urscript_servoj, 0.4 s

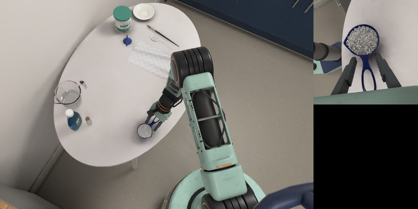R joints 49 74 -3 98 51 41 8, 374 -264 29, 17 53 -83, 96 -29 0, 44. Torso joints 293. Camera 244 122 1267, 11 -37 -92, -89 -44 7
servoj([0.8556, 1.2885, -0.0561, 1.7120, 0.8968, 0.7192, 0.1330])
rq_move(113)
set_torso([0.293])

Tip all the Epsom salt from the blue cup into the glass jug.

rq_move(232)
